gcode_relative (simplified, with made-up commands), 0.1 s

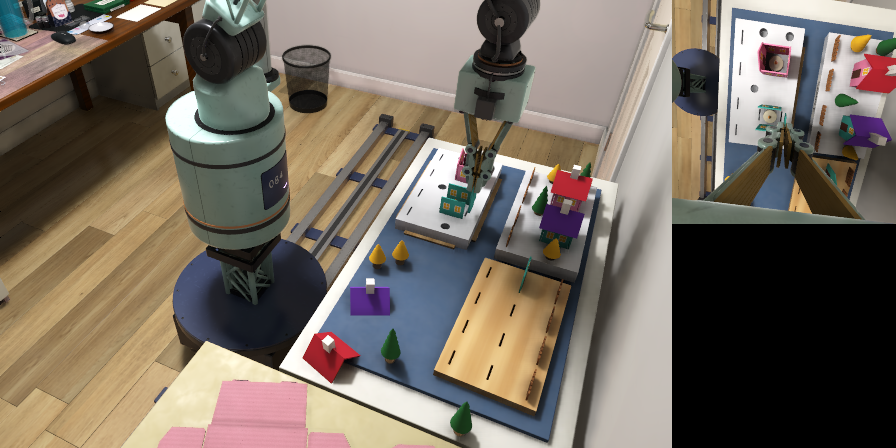R 648 -47 932, 1 -2 -100, 100 1 1, 1. Camera 808 -1013 1629, -33 68 -66, 90 44 0

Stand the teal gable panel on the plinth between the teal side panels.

G91 G1 X-0.8 Y1.3 Z-2.8 A0.0 B0.0 C0.0 S0.0
